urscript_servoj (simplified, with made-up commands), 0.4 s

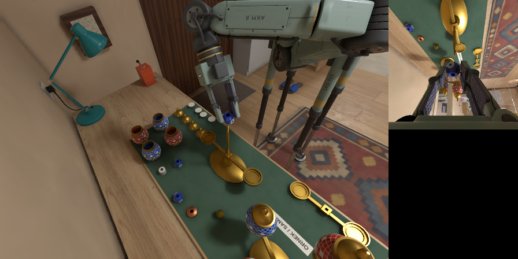R joints -57 124 73 110 79 113 54, 663 61 307, 17 51 -84, -95 30 -1, 31. Torso joints 612. Base. Camera 926 312 664, -34 -57 -75, -76 63 -14
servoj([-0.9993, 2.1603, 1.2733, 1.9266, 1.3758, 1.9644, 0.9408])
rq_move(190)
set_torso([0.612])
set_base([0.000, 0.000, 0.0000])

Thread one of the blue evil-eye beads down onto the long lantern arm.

servoj([-0.9962, 2.1463, 1.2862, 1.9504, 1.3691, 1.9562, 0.9135])
rq_move(198)
